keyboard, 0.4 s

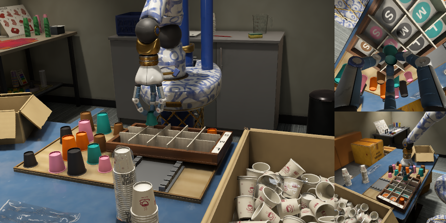R -69 414 1150, -1 100 -6, -16 -6 -99, 23, tips 0 -19 146, 18 10 147, -16 9 146. Base. Camera 546, -1 34 94, 100 4 0

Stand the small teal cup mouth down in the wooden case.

> d89 f8 w8 k1 e9 x15
